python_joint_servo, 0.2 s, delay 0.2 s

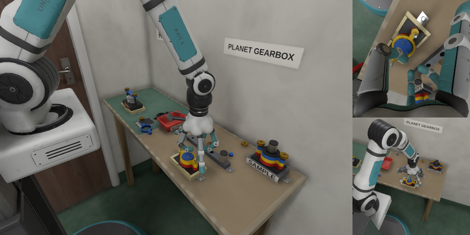R joints 21 29 123 0 28 -6, 461 -151 71, -1 0 -100, 97 -25 -1, 30, tips 0 -22 133, 110 -36 132, 14 19 133, -14 19 133, -110 -36 132. Torso joints 706. Base. Camera 106 -549 511, 49 72 -50, 82 -57 -2
arm.servo_j([0.361, 0.511, 2.145, 0.001, 0.492, -0.106])
arm.gripper.move(0.030)
arm.move_thumb(0.000, -0.022, 0.133)
arm.move_index(0.110, -0.036, 0.132)
arm.move_middle(0.014, 0.019, 0.133)
arm.move_ring(-0.014, 0.019, 0.133)
arm.move_little(-0.110, -0.036, 0.132)
torso.move(0.706)
base.move(0.000, 0.000, 0.000)

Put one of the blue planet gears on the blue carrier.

arm.servo_j([0.353, 0.664, 1.859, 0.006, 0.620, 0.537])
arm.gripper.move(0.025)
arm.move_thumb(0.000, -0.020, 0.131)
arm.move_index(0.112, -0.036, 0.131)
arm.move_middle(0.011, 0.016, 0.131)
arm.move_ring(-0.012, 0.016, 0.131)
arm.move_little(-0.111, -0.036, 0.131)
